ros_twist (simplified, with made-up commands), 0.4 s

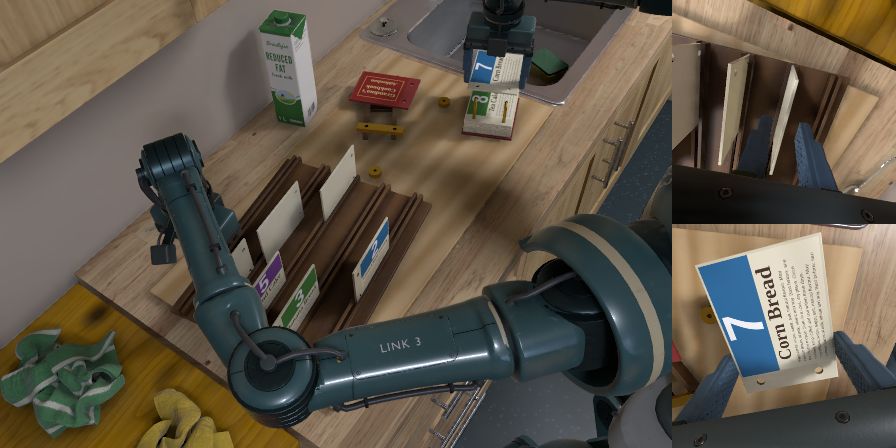R 600 -69 120, 0 0 -100, -68 -74 0, 89. L 429 536 140, 1 -1 -100, 79 61 0, 24. Base. Camera -187 559 878, 61 -22 -76, -43 -90 -8

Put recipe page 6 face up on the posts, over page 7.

right_twist: {linear: {x: 0.000, y: 0.000, z: 0.000}, angular: {x: 0.00, y: 0.00, z: 0.00}}
right_gripper: {position: 0.083}
left_twist: {linear: {x: -0.004, y: 0.010, z: -0.002}, angular: {x: 0.03, y: 0.01, z: -0.01}}
left_gripper: {position: 0.024}
cmd_vel: {linear: {x: 0.000, y: 0.000}, angular: {z: 0.000}}
